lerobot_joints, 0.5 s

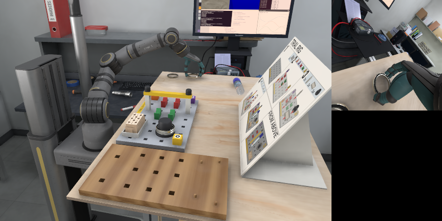R joints 78 -64 68 86 73 75 -13, 418 342 20, 1 1 -100, 94 35 1, 54, tips 13 7 105, 18 74 105, 4 73 106. Torso joints 510. Base. Camera 578 -894 438, -21 87 -44, 97 23 -1
{"j1.pos": 78.0, "j2.pos": -63.8, "j3.pos": 68.0, "j4.pos": 85.5, "j5.pos": 72.7, "j6.pos": 75.1, "j7.pos": -13.3, "grip.pos": 67, "thumb_x.pos": 12.5, "thumb_y.pos": 7.1, "thumb_z.pos": 104.6, "index_x.pos": 17.5, "index_y.pos": 73.6, "index_z.pos": 105.3, "middle_x.pos": 3.7, "middle_y.pos": 73.3, "middle_z.pos": 105.5, "t1.pos": 509.7, "forward.pos": 0.0, "left.pos": 0.0, "turn_left.pos": 0.0}

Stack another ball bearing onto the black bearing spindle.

{"j1.pos": 76.8, "j2.pos": -57.2, "j3.pos": 59.5, "j4.pos": 95.0, "j5.pos": 69.4, "j6.pos": 78.9, "j7.pos": -27.0, "grip.pos": 48, "thumb_x.pos": 12.5, "thumb_y.pos": 12.0, "thumb_z.pos": 104.3, "index_x.pos": 17.4, "index_y.pos": 70.4, "index_z.pos": 105.4, "middle_x.pos": 3.7, "middle_y.pos": 71.2, "middle_z.pos": 105.4, "t1.pos": 509.7, "forward.pos": 0.0, "left.pos": 0.1, "turn_left.pos": 0.0}
